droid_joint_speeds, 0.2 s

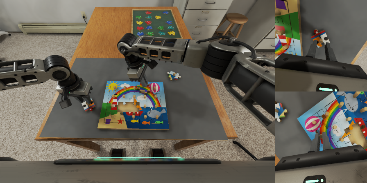R joints 72 3 -91 68 -107 102 -3, 441 -36 74, -12 -33 -93, -94 35 0, 10. L joints 69 61 -94 118 70 -75 -125, 354 242 58, 0 0 -100, 9 100 0, 26. Torso joints 375. Base. Head 0 57. Camera 110 0 514, 54 0 -84, 0 -100 0

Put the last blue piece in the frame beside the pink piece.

[-0.02, -0.01, -0.01, -0.03, -0.01, -0.02, 0.01, 1.00, -0.02, -0.01, -0.01, 0.00, -0.02, 0.01, 0.01, 0.76, 0.000, 0.000, 0.000, 0.00, 0.00, 0.00]
